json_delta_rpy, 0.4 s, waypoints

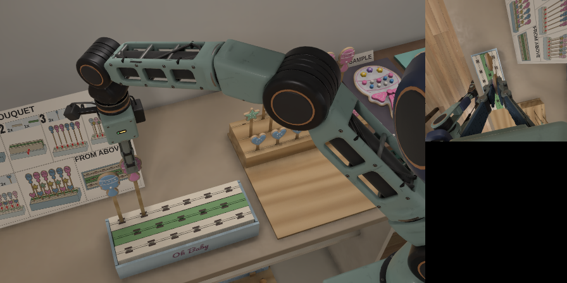R 460 445 285, 1 -1 -100, 100 0 1, 7. Base. Camera -210 452 1095, 62 -18 -76, -32 -95 -3

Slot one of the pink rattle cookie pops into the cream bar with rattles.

{"arm": {"position": {"x": -2.1, "y": 0.0, "z": -9.1}, "rotation": {"roll": 0.2, "pitch": -0.8, "yaw": 0.0}, "grip": 0.04}, "base": {"forward": -0.1, "left": -0.1, "turn_left": 0.0}}
